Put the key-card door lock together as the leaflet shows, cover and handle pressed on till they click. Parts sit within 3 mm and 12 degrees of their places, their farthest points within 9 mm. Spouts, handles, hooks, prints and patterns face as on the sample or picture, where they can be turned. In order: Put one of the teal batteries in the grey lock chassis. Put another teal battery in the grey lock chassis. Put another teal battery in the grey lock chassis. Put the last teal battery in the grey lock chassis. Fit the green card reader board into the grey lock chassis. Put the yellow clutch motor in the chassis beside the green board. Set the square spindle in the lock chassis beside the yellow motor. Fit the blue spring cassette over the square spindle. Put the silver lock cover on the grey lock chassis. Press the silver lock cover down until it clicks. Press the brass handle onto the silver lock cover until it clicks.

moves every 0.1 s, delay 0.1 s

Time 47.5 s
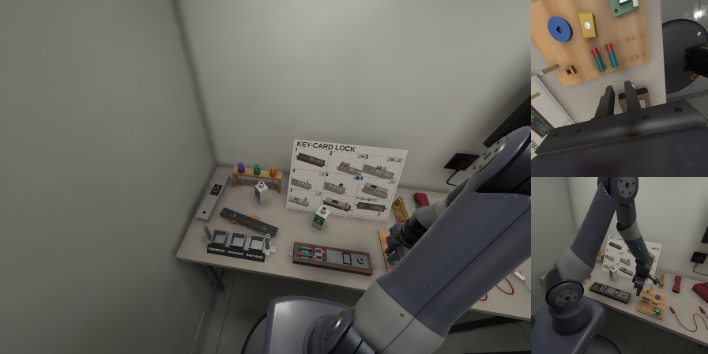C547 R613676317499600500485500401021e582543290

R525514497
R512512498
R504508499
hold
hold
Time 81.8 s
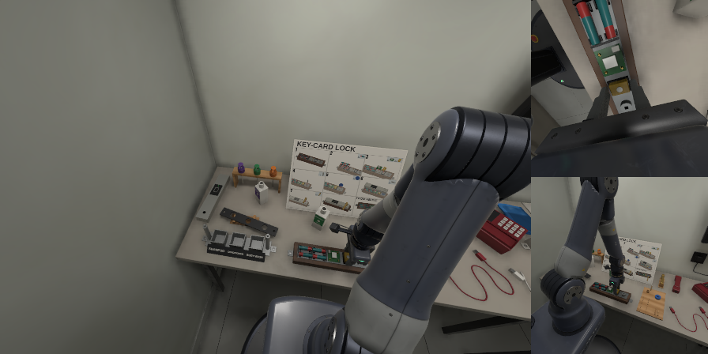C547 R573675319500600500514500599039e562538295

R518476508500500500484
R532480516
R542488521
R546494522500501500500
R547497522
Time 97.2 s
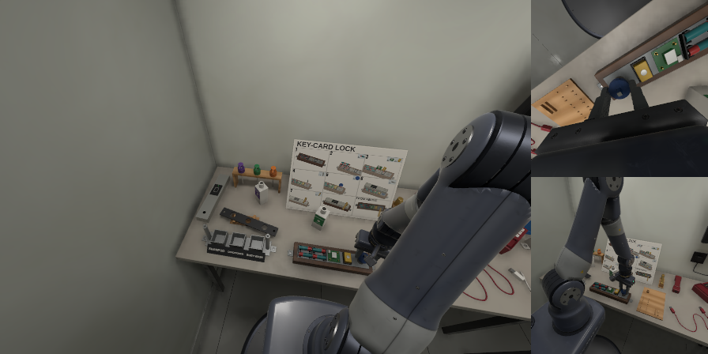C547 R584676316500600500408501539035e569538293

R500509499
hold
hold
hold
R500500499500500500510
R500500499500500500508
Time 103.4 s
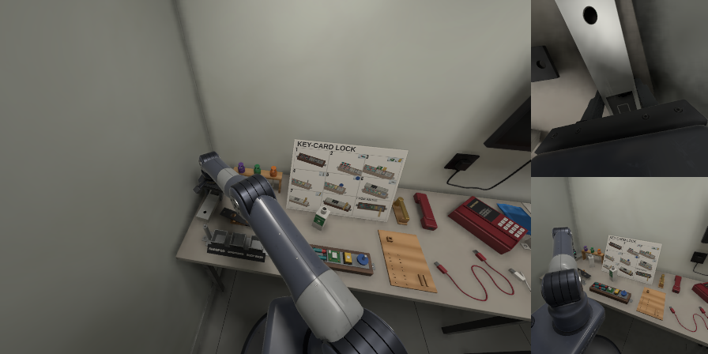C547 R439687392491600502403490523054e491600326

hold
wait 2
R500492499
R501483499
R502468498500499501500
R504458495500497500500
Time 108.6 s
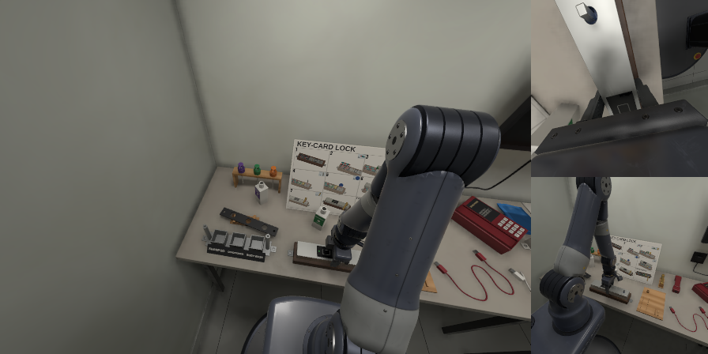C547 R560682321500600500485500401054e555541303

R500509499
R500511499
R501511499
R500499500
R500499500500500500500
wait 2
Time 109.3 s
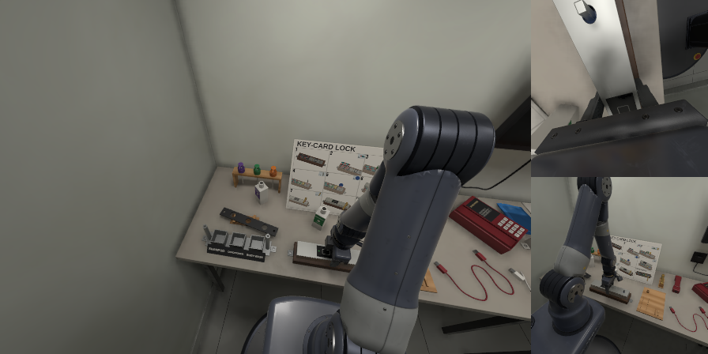C547 R559682321500600500485500401054e555541304

hold
hold
R501498499
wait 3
R500495499
R500490499
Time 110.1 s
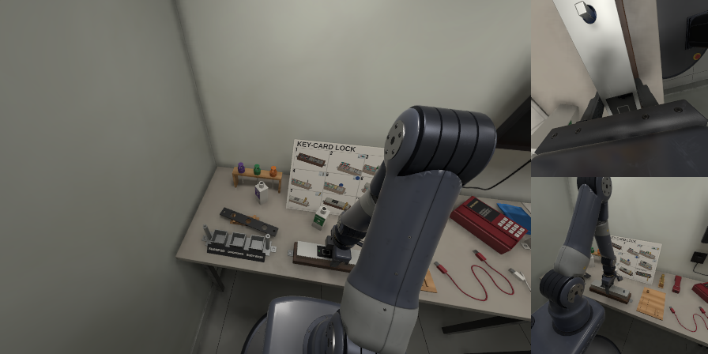C547 R560682320500600500485500401054e555541303

R500485500
R500483500
R500485499
R500489499
R500494500
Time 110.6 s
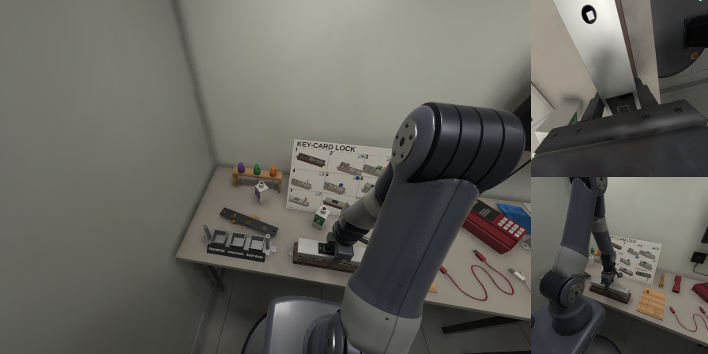C547 R560675320500600500485500401054e553536295

hold
hold
R501499499
hold
R500503499
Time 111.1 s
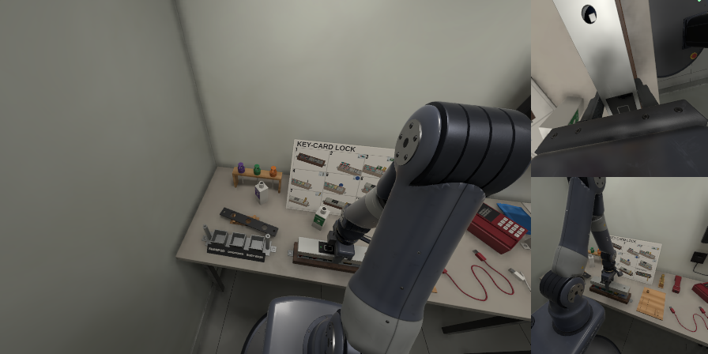C547 R560674320500600500485500401054e553536295

R500508500
R501509500
R501508500
R500509499
R500510499
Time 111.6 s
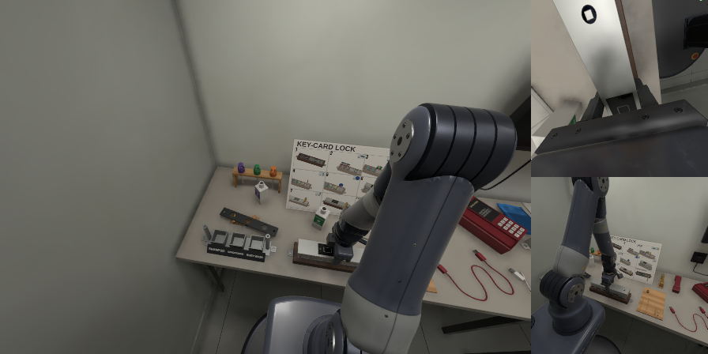C547 R560679320500600500485500401054e555539300

R500509499
R500507500
R500506500
R501506499
R501507499
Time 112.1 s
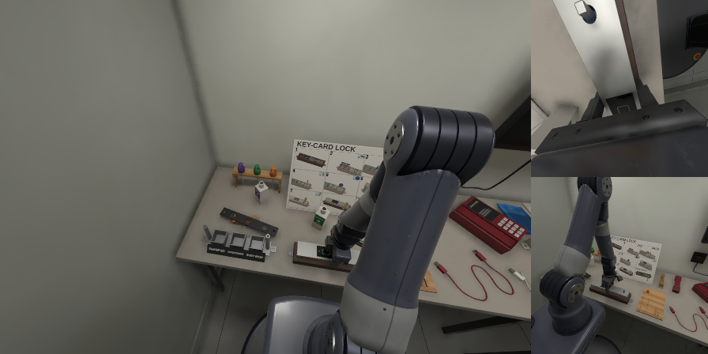C547 R560683321500600500485500401054e556542304

R501509499
R501512499
R501514499
R501515499
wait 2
R501511499
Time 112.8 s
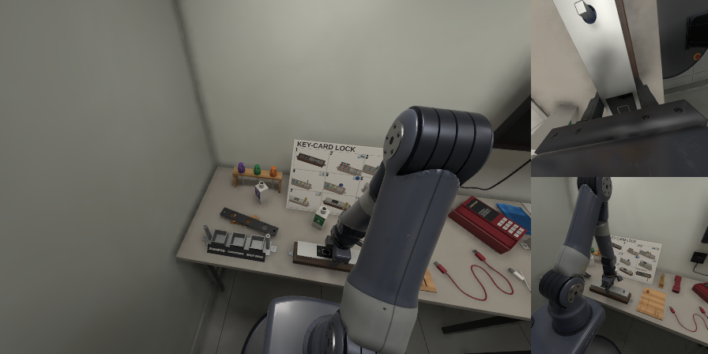C547 R560683321500600500485500401054e556542305

R501507499
R501503499
R501499499
R501498499
hold
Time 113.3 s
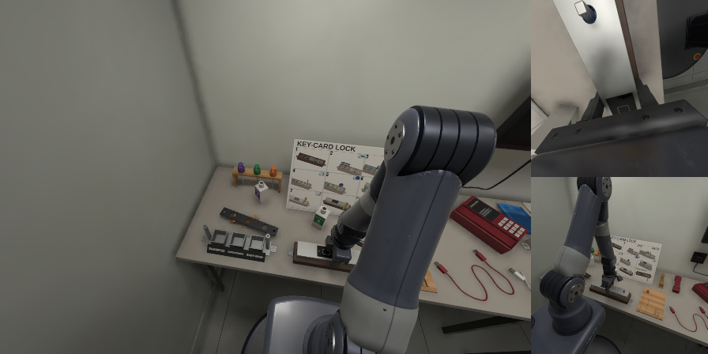C547 R560682320500600500485500401054e556541303

hold
hold
R501495499
R501491499
R500486499
R500484500
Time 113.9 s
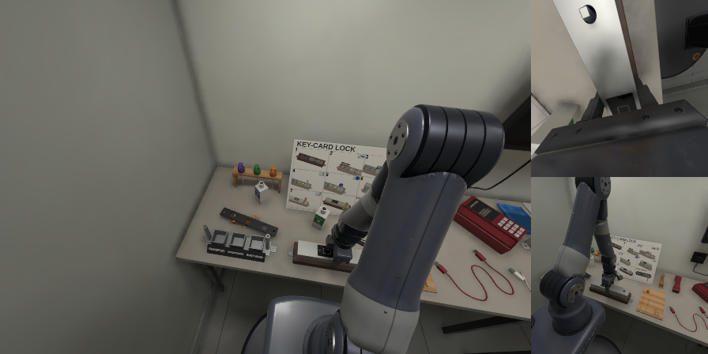C547 R560679320500600500485500401054e554539300

R500486500
R500489500
hold
hold
hold
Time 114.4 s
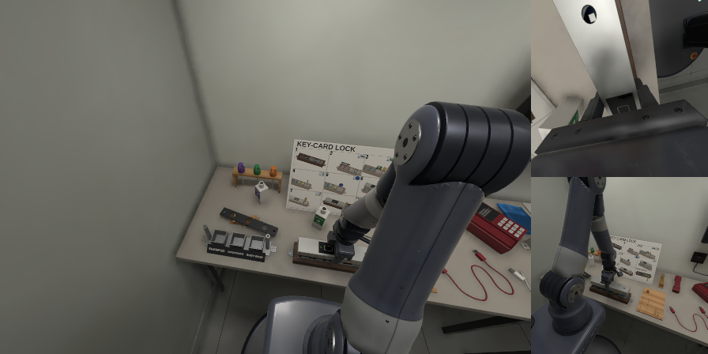C547 R560674320500600500485500401054e553536295

hold
R501502499
R501506499
R500508499
R500508500
R500509500
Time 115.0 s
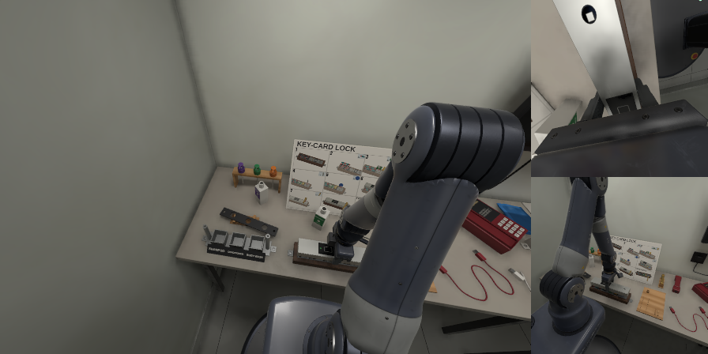C547 R560677320500600499485499401054e554538299

R500510500
R500509499
R500507499
R500506499
R500506499
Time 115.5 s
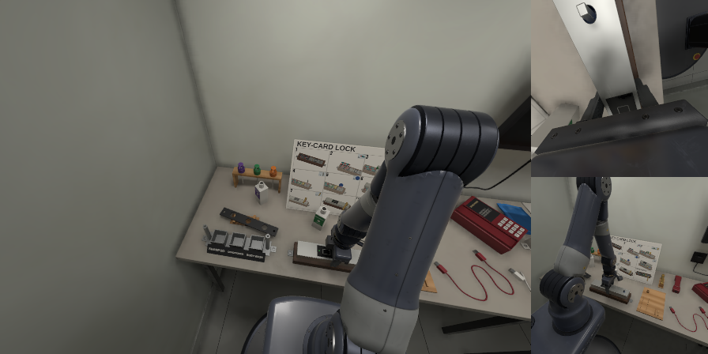C547 R560682320500600500485500401054e555541304

R501507499
R501509500
R501512500501500500500
R501514500
R501515499
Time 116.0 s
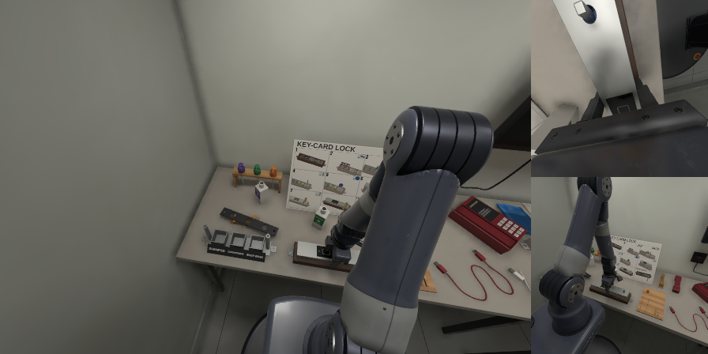C547 R560683321500600500485500401054e556542305

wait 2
R501511500
R501507500
R501503500
R501499500
R501498499
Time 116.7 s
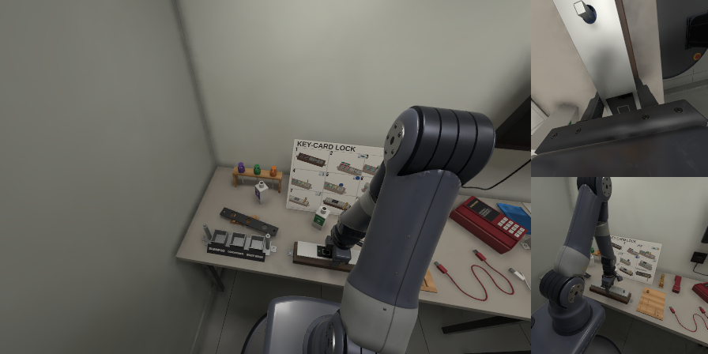C547 R560682320500600500485500401054e556541304

hold
hold
hold
hold
R501500499500500500510
R501501499500500500508
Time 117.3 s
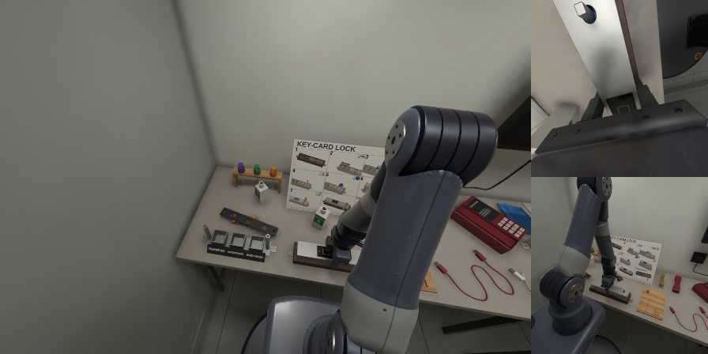C547 R560682320500600500485500401057e556541304

hold
R500500500
R500499500
R499496500
R499491500
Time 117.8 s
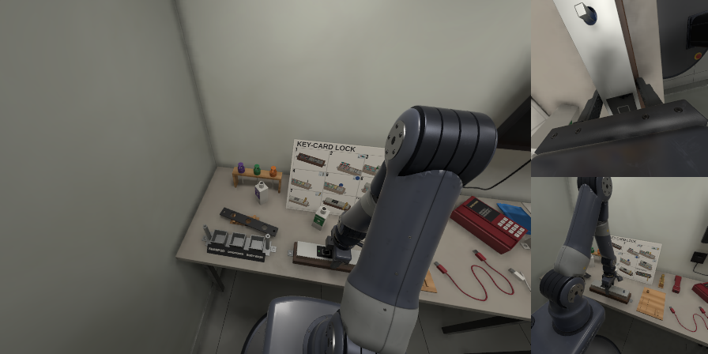C547 R560682320500600500485500401062e555541303

R498485500
R498480500
R498482500
R499488500
hold
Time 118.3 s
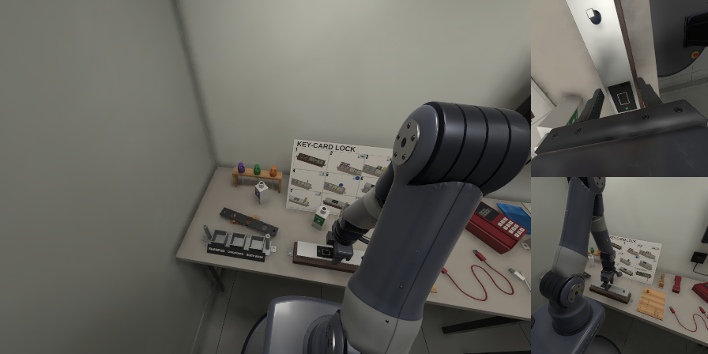C547 R559674321500600500485500401062e552535294

R500499499
hold
R500499500500500500460
R500499500500500500460
R500500500500500500460
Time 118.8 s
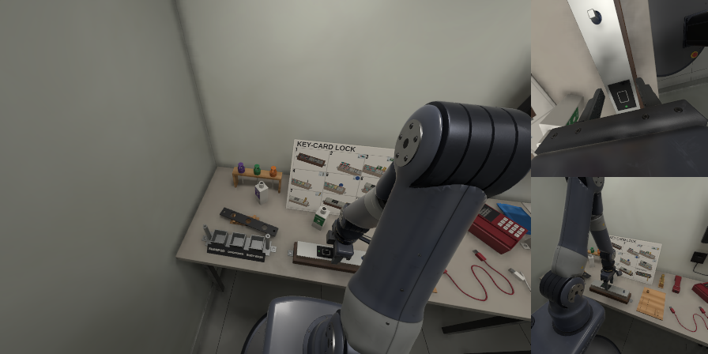C547 R559673321500600500485500401050e552535294

R500500499500500500460
R501500499500500500460
hold
R500500500
hold
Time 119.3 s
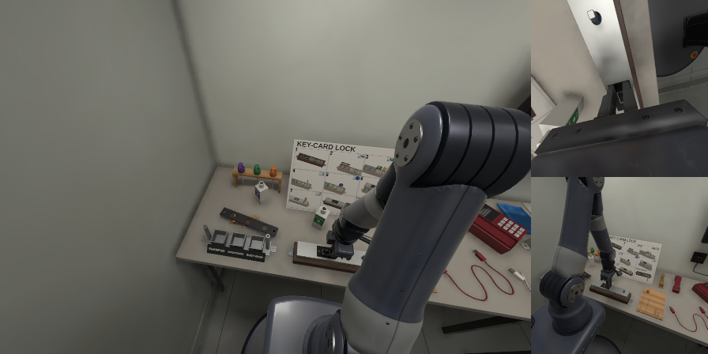C547 R559673321500600500485500401001e552535294

hold
hold
R501501499
R501504500
R500506500
R500506500
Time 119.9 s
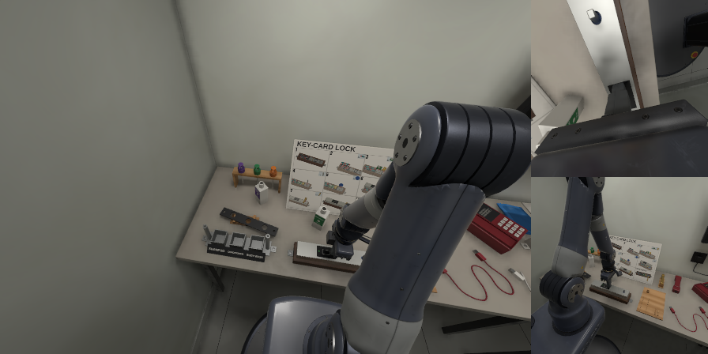C547 R559675321500600500485500401000e553536296

R500506499
R500509499
R500512499
R500514499
R500515499
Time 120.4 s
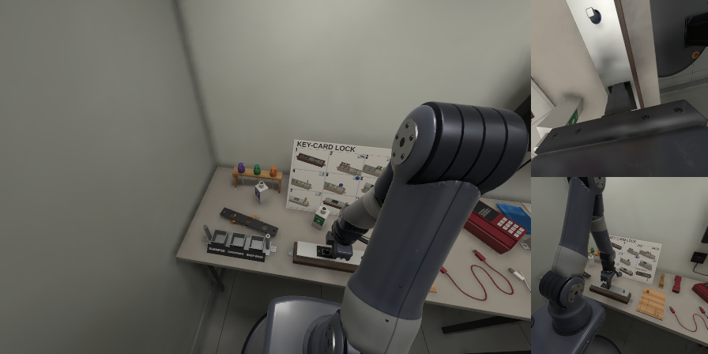C547 R559675321500600501485501401000e553536297

R500515499
hold
hold
R500508499
R500500499
R500494499
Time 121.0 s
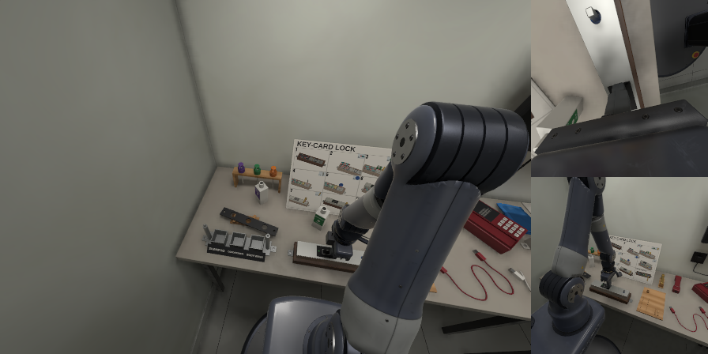C547 R559675321500600500485500401000e553536296

R503487499
R516483497500502500500
R531483494500505500537
R542487492500510500500
R546491492500515500500
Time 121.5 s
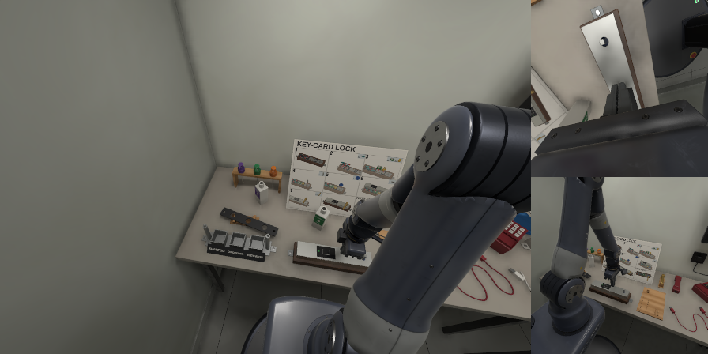C547 R573667318500600500474500403015e557532287

R549494493500517500500
R548496494500518500500
R547497496500518499500
R547498497499518499500
R547499500499518500500
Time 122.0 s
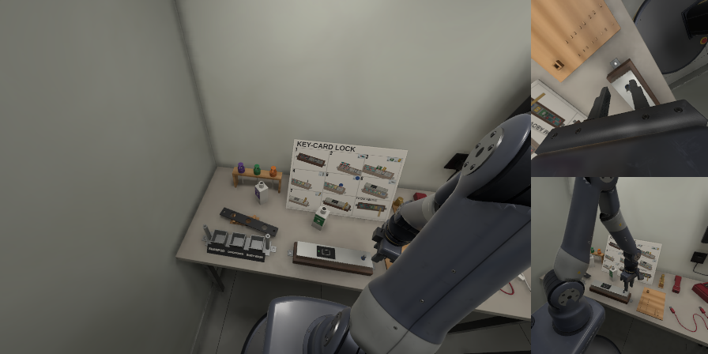C547 R596665316499600500446500416037e569534283

R547499503500518500500
R546499508500518499500
R545499512500518499500
R542500518500518499500
R539500523500518500500
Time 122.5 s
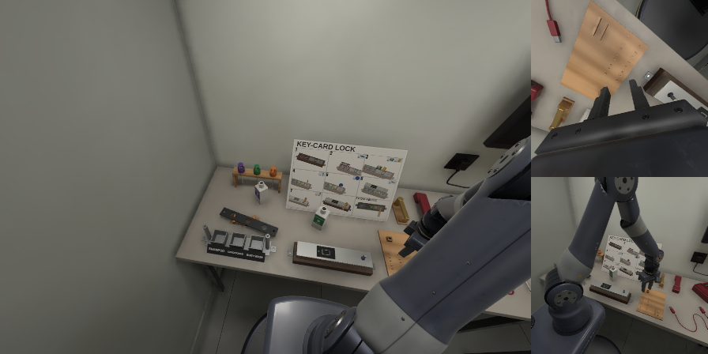C547 R621665322500600500421500439037e581541287

R535501529500518500500
R532501533500518500500
R527501537500518499500
R523501540500518499500
R519502542501518500500
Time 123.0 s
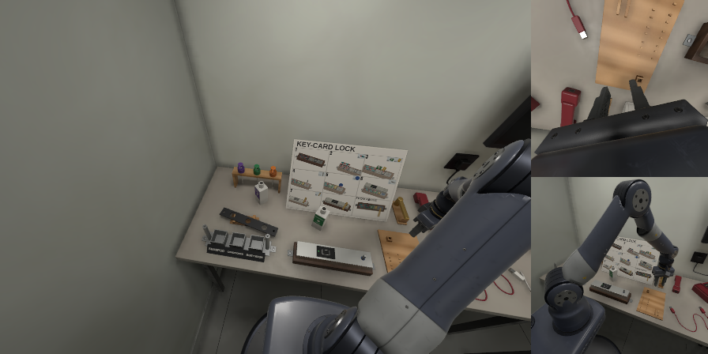C547 R637665340500600499405500470037e590552297

R516502544501518500500
R514503544501517500500
R512504545500517500500
R511505546500517500500
R510506547501516500500
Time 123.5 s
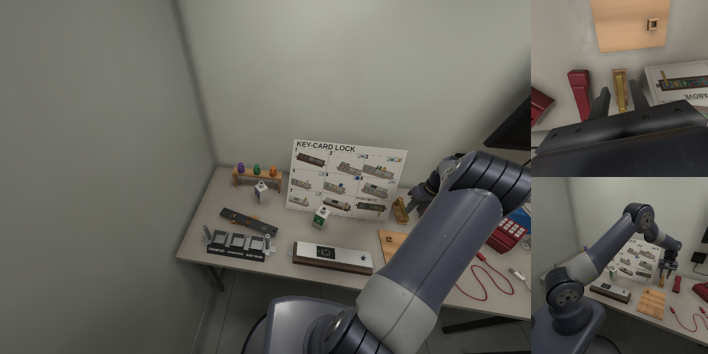C547 R645667365499600499400499502037e595569310

R509508544501511500500
R508510539501506499500
R505511526501503499500
R502510514
R501505505
